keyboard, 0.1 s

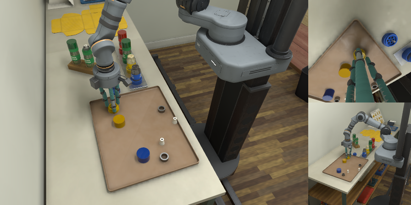R -179 730 701, 0 100 1, -31 0 95, 39. Base. Camera 766, 0 71 70, 100 0 0

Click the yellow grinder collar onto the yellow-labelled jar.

> r8 x9
